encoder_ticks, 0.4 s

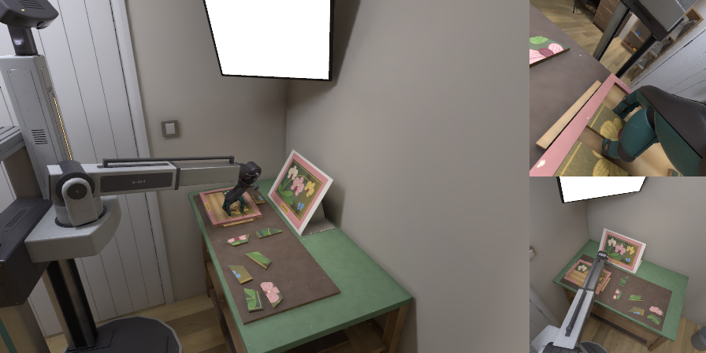R joints -26 78 278 10 -112 -163, 612 298 42, 3 1 -100, -98 -17 -3, 46, tips 16 15 122, 24 76 123, 7 76 123, -8 28 65, -17 31 57. Torso joints 706. Base. Camera 491 -1055 868, 18 89 -42, 98 -20 0
1748,2933,278,2163,779,196,46,16,15,122,24,76,123,7,76,123,-8,28,65,-17,31,57,706,0,0,2048

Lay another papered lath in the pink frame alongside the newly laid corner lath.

1744,2944,258,2145,843,193,50,16,13,122,24,78,123,7,78,123,-8,28,64,-17,31,57,706,0,0,2048
